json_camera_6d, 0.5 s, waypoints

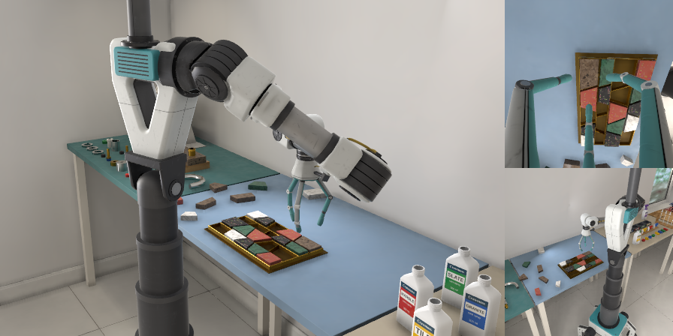R 155 164 1634, 0 95 32, -99 3 -10, 79, tips 0 -46 199, 40 23 199, -39 23 199. Base. Camera 752, 0 -95 -31
{"arm": {"position": [0.155, 0.164, 1.634], "rotation": [0.107, 0.314, -0.943, -0.994, 0.030, -0.103], "gripper": 0.079, "thumb": [0.000, -0.046, 0.199], "index": [0.040, 0.023, 0.199], "middle": [-0.039, 0.023, 0.199]}, "base": [0.000, 0.000, 0.000]}

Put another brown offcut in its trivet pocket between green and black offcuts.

{"arm": {"position": [0.155, 0.164, 1.635], "rotation": [0.107, 0.314, -0.943, -0.994, 0.030, -0.103], "gripper": 0.079, "thumb": [0.000, -0.046, 0.199], "index": [0.040, 0.023, 0.199], "middle": [-0.039, 0.023, 0.199]}, "base": [0.018, 0.058, 0.174]}
